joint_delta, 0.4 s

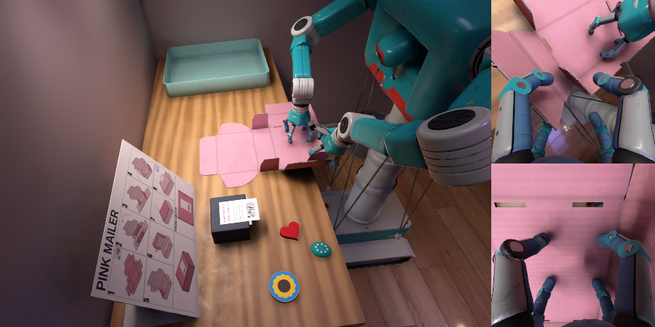R joints 54 24 -78 94 57 -81 -55, 366 -67 15, 1 0 -100, -72 70 0, 81, tips 0 -47 123, 46 0 123, 0 48 123, -45 0 123. L joints 82 62 -110 130 -127 28 24, 333 139 132, 12 -50 -86, 20 -84 51, 72, tips 0 42 123, 41 0 123, 0 -44 123, -42 0 123. Torso joints 492. Base. Camera 605 751 795, -2 -66 -75, -99 9 -6

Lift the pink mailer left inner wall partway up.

R501493479486492511510506t500500500i493500500m500507501r505500501 L596311547441630637580496t500500501i500500500m500504499r500500500 T501 B500500500
